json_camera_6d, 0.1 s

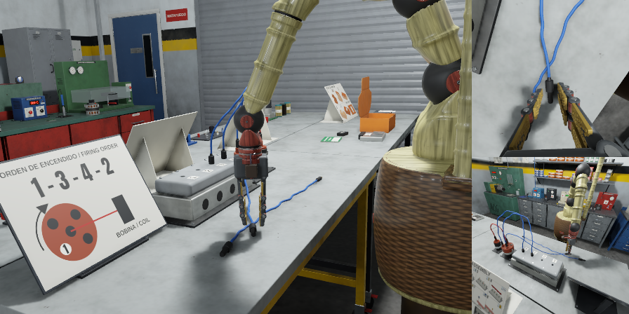R 48 170 1207, 5 97 22, 100 -4 -2, 35. Base. Camera 480, -4 -97 -22
{"arm": {"position": [0.048, 0.170, 1.207], "rotation": [0.011, -0.219, 0.976, 0.999, -0.044, -0.022], "gripper": 0.035}, "base": [0.000, 0.000, 0.000]}

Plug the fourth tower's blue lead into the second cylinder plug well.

{"arm": {"position": [0.048, 0.191, 1.212], "rotation": [-0.003, -0.220, 0.976, 0.999, -0.037, -0.005], "gripper": 0.035}, "base": [0.000, 0.000, 0.000]}
